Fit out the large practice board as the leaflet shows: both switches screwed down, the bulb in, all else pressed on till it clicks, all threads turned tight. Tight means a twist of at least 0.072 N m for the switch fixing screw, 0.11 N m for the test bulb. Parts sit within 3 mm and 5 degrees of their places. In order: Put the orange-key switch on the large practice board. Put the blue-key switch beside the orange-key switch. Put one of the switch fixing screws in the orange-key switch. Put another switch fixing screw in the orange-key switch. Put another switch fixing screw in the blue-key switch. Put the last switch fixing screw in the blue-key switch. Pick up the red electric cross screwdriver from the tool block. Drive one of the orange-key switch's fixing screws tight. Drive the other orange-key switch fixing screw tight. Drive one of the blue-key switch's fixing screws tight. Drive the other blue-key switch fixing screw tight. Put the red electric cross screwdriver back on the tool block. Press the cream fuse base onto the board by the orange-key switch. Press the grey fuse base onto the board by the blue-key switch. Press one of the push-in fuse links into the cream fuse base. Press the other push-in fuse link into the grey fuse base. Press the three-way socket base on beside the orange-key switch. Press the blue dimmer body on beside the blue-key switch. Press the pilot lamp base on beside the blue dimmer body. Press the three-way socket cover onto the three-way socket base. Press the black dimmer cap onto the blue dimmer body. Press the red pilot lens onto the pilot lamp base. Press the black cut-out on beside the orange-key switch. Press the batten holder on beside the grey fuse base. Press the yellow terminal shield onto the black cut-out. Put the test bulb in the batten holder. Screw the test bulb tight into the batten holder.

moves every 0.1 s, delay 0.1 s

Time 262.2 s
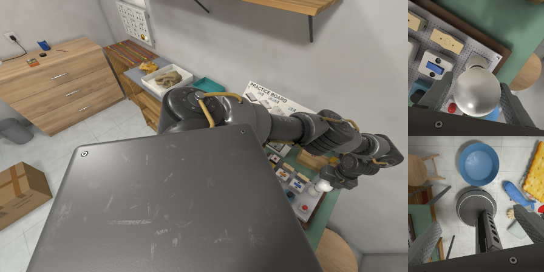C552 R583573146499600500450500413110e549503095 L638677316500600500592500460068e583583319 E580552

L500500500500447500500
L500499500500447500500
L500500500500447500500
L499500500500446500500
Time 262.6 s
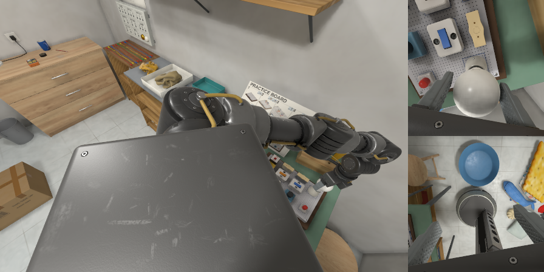C552 R583573146499600500450500413110e549503095 L638677316500600500594500535068e582584317 E580552

L499500500500446500500
L500500501500447500500
L500500500500447500500
L500500500500446500500
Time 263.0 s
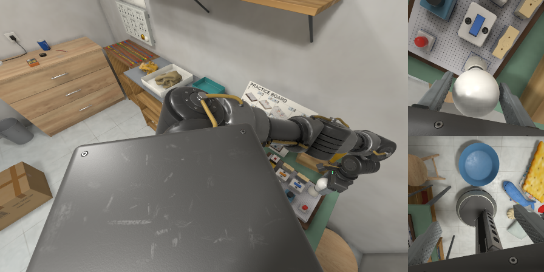C552 R583573146499600500450500413110e549503095 L638677316500600500550500587068e582585317 E580552

L500500500500450500500
L499500500500468500500
hold
hold
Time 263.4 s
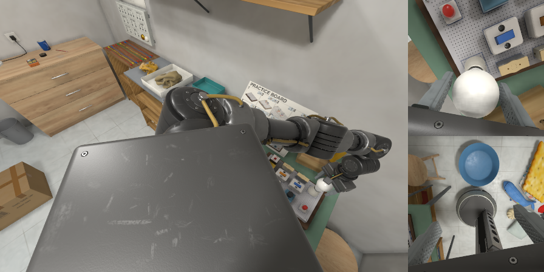C552 R583573146499600500450500413110e549503095 L638677316500600500485499599068e582586318 E580552

L500500500500500500488
hold
hold
hold
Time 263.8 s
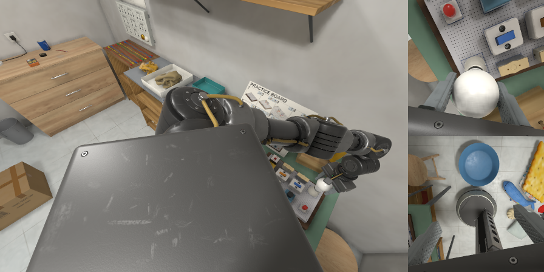C552 R583573146499600500450500413110e549503095 L638677316500600500485499599058e581586318 E580552

L500499501499500500497
hold
hold
hold
L500500500500524500500
